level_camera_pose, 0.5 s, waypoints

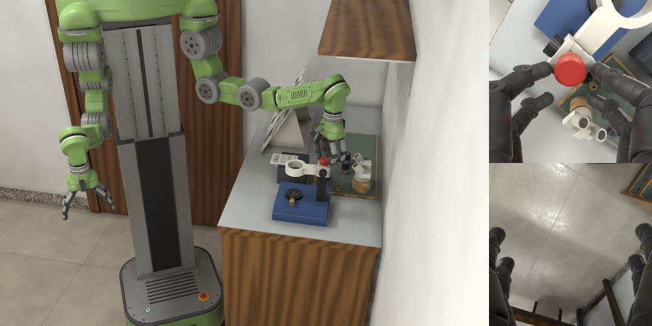R -514 1030 1336, 0 100 0, 95 0 30, 126, tips 18 -74 147, 18 74 147, -18 74 147, -18 -74 147. L 272 933 1473, 0 100 0, -46 0 89, 38, tips 19 27 147, 18 -27 147, -18 -26 147, -18 26 147. Base. Camera 1155, -1 54 84, 100 1 0
R371758584500600500595500530126t500500500i500500500m500500500r500500500 L568733618500600500454500589038t500500500i500500500m500500500r500500500 B500500500

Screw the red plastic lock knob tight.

L566733620500600500409500542038t500501500m500501499
